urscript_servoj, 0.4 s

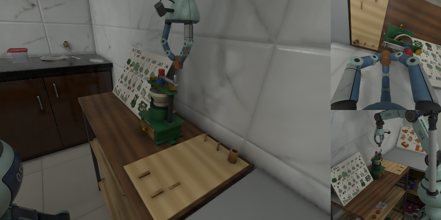R joints 8 21 80 1 70 -84, 523 -77 310, 0 0 -100, 25 97 0, 20, tips 0 -19 146, 15 8 146, -16 9 146. Torso joints 271. Base. Camera 196 -485 394, 51 73 -45, 83 -55 4
servoj([0.1483, 0.3750, 1.3999, 0.0225, 1.2280, -1.4694])
rq_move(219)
set_thumb([0.000, -0.019, 0.146])
set_index([0.015, 0.008, 0.146])
set_middle([-0.016, 0.009, 0.146])
set_torso([0.271])
set_base([0.000, 0.000, 0.0000])

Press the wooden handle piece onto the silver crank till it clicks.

servoj([0.1481, 0.3604, 1.4378, 0.0157, 1.1972, -1.4673])
rq_move(246)
set_thumb([0.000, -0.004, 0.138])
set_index([0.000, -0.003, 0.137])
set_middle([0.001, -0.003, 0.136])
